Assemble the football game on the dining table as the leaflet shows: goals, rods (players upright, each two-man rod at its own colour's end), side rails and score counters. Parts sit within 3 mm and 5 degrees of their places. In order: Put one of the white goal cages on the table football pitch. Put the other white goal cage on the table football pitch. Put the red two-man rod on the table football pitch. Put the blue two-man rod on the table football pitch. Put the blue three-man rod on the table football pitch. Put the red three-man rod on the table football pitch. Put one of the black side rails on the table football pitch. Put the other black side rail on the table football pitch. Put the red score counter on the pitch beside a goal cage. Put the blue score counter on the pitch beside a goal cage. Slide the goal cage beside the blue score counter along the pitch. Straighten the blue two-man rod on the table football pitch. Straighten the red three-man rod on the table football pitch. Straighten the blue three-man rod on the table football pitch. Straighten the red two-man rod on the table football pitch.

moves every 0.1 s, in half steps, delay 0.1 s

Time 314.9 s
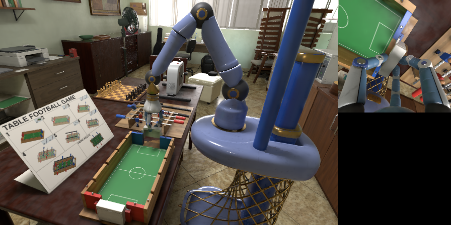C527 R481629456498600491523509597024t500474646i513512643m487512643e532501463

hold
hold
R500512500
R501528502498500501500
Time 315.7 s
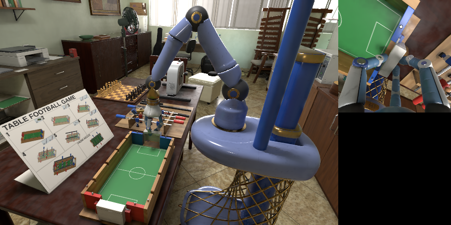C527 R481636456497599490523510597024t500474646i513512643m488512643e527505465

R500510500
hold
Rt500510497i498495499
Rt500511496i497494498m503494498
Rt500509497i497495498m503495498
Rt500503499i499498499m501498499
R500500500t500499500i501500500m499500500
Rt500499500i502501500m499501500
Rt500498500i502501500m498501500
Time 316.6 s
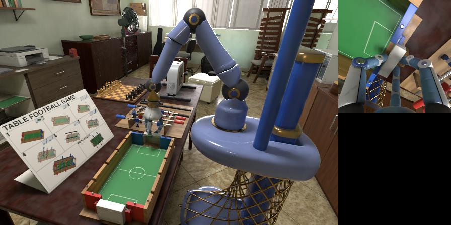C527 R482638456497599491522510597026t500473647i513512643m487513643e526506465

Rt500498499i503501500m497501500
Rt500494499i508503501m492503501
Rt500494500i511503502m489504502
Rt500497501i510503503m489503503
R500488500t500503501i503499503m497498503
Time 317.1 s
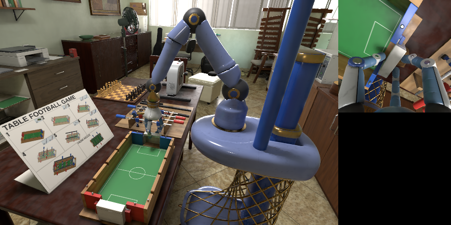C527 R482638456497600491522510597042t500467646i523515645m478516645e526506465

R500464500e529482503
R501436506501500502500t500505500
R503412523505502504500t500504499i496497499m504498499
R507412548509502509500t500503500i499499500m500500499
